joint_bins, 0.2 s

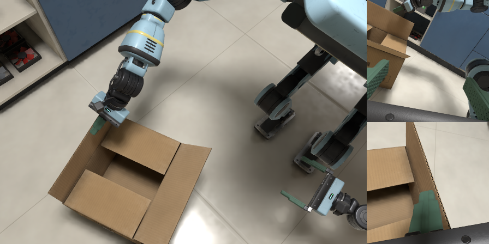R joints 80 58 -60 85 24 -35 -151, 678 -452 392, 71 -9 -70, 22 -91 34, 0. L joints 19 23 -11 109 107 -62 93, 343 91 415, 18 -98 -7, -95 -19 25, 110. Torso joints 88. Camera 783 25 1332, -32 -29 -90, -72 70 3

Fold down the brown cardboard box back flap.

139 126 124 113 141 132 112 0 128 128 128 128 128 128 128 255 128
